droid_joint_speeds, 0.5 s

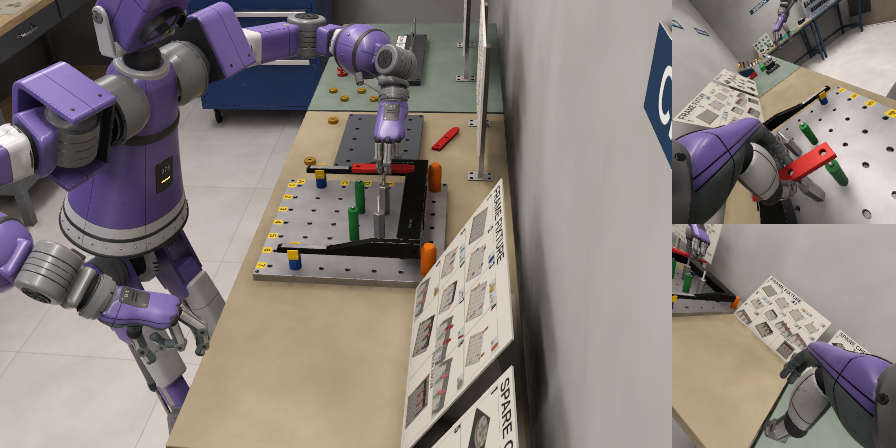R joints 83 102 -76 114 118 -38 -38, 392 -380 164, 14 10 -98, 80 57 17, 62, tips 15 8 124, 23 85 125, 6 85 126, -10 41 66. L joints 41 81 -25 108 110 -67 -53, 391 317 128, 0 0 -100, -36 93 0, 19, tips 15 -29 124, 24 -62 125, 6 -63 125, -10 -43 56. Torso joints 495. Base. Camera 1055 -949 924, -45 70 -55, 86 50 -6

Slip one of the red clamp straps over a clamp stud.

[0.00, 0.00, 0.00, 0.00, 0.00, 0.00, 0.00, 0.36, 0.000, 0.000, 0.000, 0.000, 0.000, 0.000, 0.000, 0.000, 0.000, 0.000, 0.000, 0.000, -0.09, -0.02, -0.04, -0.03, -0.03, 0.10, -0.08, 0.95, 0.000, 0.000, 0.000, 0.000, 0.000, 0.000, 0.000, 0.000, 0.000, 0.000, 0.000, 0.000, 0.000, 0.000, 0.000, 0.000]
